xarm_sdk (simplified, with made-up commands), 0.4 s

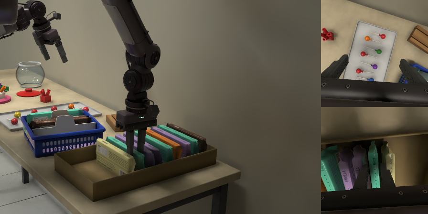R 256 -479 88, -2 1 -100, -98 20 2, 25. L 448 161 242, 37 -6 -93, -2 -100 6, 110. Base. Camera -587 -1284 564, 73 62 -28, 66 -75 4
right.set_servo_cartesian([256.3, -479.0, 87.7, 178.7, 0.2, -101.7])
right.set_gripper_position(191)
left.set_servo_cartesian([448.5, 160.6, 241.9, 176.1, -21.9, 0.6])
left.set_gripper_position(850)
base.move(0.0, 0.0, 0.0)

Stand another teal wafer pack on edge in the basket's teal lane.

right.set_servo_cartesian([257.6, -478.8, 86.9, 180.0, 0.3, -101.8])
right.set_gripper_position(114)
left.set_servo_cartesian([450.9, 160.6, 241.0, 176.1, -21.8, 0.6])
base.move(0.0, 0.1, 0.0)
